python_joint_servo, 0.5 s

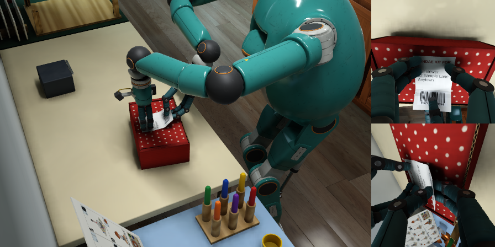R joints 98 17 -81 102 -139 80 103, 454 163 111, 57 27 -78, -80 -7 -60, 0, tips 0 -7 145, 12 4 146, -12 7 146. L joints 96 55 -81 89 -87 80 -31, 534 176 101, -1 0 -100, 10 -99 0, 39, tips 0 29 145, 12 -27 146, -12 -28 146. Torso joints 450. Base. Camera 552 1232 1039, -10 -73 -67, -99 14 1
right.servo_j([1.714, 0.295, -1.420, 1.779, -2.423, 1.388, 1.789])
right.gripper.move(0.000)
right.move_thumb(0.000, -0.007, 0.145)
right.move_index(0.012, 0.004, 0.146)
right.move_middle(-0.012, 0.007, 0.146)
left.servo_j([1.678, 0.966, -1.407, 1.545, -1.522, 1.400, -0.532])
left.gripper.move(0.039)
left.move_thumb(0.000, 0.029, 0.145)
left.move_index(0.012, -0.027, 0.146)
left.move_middle(-0.012, -0.028, 0.146)
torso.move(0.450)
base.move(0.000, 0.000, 0.000)

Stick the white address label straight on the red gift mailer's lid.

right.servo_j([1.722, 0.302, -1.409, 1.762, -2.408, 1.377, 1.767])
right.gripper.move(0.001)
right.move_thumb(0.000, -0.011, 0.146)
right.move_index(0.012, 0.007, 0.146)
right.move_middle(-0.012, 0.010, 0.146)
left.servo_j([1.670, 0.957, -1.412, 1.536, -1.532, 1.394, -0.534])
left.gripper.move(0.040)
left.move_index(0.012, -0.028, 0.146)
